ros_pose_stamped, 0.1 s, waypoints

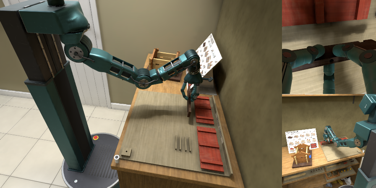R 632 102 84, -1 -34 -94, -51 -81 29, 16, tips 0 -17 152, 14 8 152, -14 8 150. Base. Camera 481 -676 704, -13 77 -62, 99 17 0
pose: {position: {x: 0.6317, y: 0.1020, z: 0.0837}, orientation: {x: 0.950, y: -0.262, z: 0.041, w: 0.166}}
gripper: {position: 0.0161}
thumb: {thumb_x: 0.0000, thumb_y: -0.0169, thumb_z: 0.1520}
index: {index_x: 0.0138, index_y: 0.0080, index_z: 0.1520}
middle: {middle_x: -0.0141, middle_y: 0.0082, middle_z: 0.1502}
base: {forward: 0.0000, left: 0.0000, turn_left: 0.000}

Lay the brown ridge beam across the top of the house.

pose: {position: {x: 0.6324, y: 0.1042, z: 0.0888}, orientation: {x: 0.951, y: -0.260, z: 0.039, w: 0.164}}
gripper: {position: 0.0016}
thumb: {thumb_x: 0.0000, thumb_y: -0.0143, thumb_z: 0.1510}
index: {index_x: 0.0091, index_y: 0.0053, index_z: 0.1498}
middle: {middle_x: -0.0071, middle_y: 0.0047, middle_z: 0.1470}
base: {forward: 0.0000, left: 0.0000, turn_left: 0.001}
